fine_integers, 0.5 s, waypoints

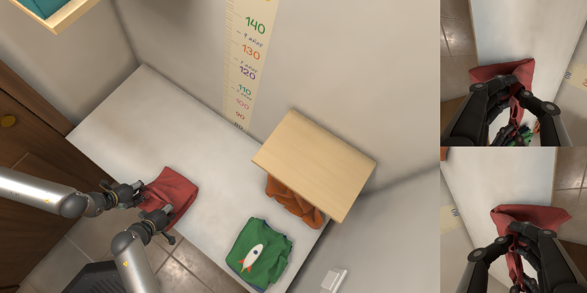R 631 -64 111, 53 7 -85, -85 3 -53, 1, tips 0 -7 143, 23 3 144, 0 12 147, -23 4 145. L 624 69 111, 53 -9 -84, 85 0 53, 1, tips 0 7 142, 23 -4 144, 0 -12 147, -23 -6 144. Base. Camera 629 -296 1176, 28 21 -94, 62 -79 1
63108,-6385,11134,-18677,18850,-4614,97,0,-655,14301,2303,310,14406,0,1213,14682,-2303,431,14473,62447,6886,11150,18961,18497,4551,72,0,655,14215,2303,-402,14385,0,-1186,14677,-2303,-567,14430,0,0,0

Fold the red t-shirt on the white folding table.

61208,-6562,7750,-17760,18259,-5585,0,0,94,13958,2303,372,14405,0,383,14358,-2303,289,14395,60621,6753,7638,18267,17625,5281,0,0,2,13909,2303,-470,14355,0,-373,14367,-2303,-503,14444,8,-2,-8
